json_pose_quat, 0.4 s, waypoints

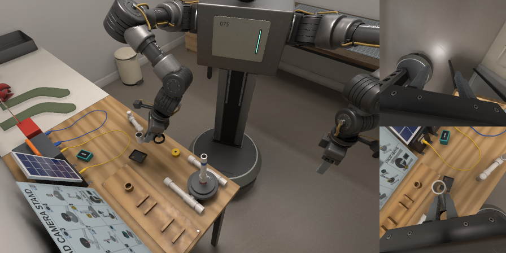R 538 -254 926, 19 -43 -88, -92 -40 0, 14. L 480 374 944, 0 0 -100, 95 -31 0, 60. Base. Camera 1012 90 1587, -64 -23 -73, -31 95 -2
{"right": {"position": [0.538, -0.254, 0.926], "rotation": [0.133, 0.812, -0.531, 0.206], "gripper": 0.014}, "left": {"position": [0.480, 0.374, 0.944], "rotation": [0.001, -0.809, -0.588, 0.000], "gripper": 0.060}, "base": [0.000, 0.000, 0.000]}

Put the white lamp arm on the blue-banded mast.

{"right": {"position": [0.557, -0.118, 0.983], "rotation": [0.091, 0.900, -0.360, 0.228], "gripper": 0.000}}
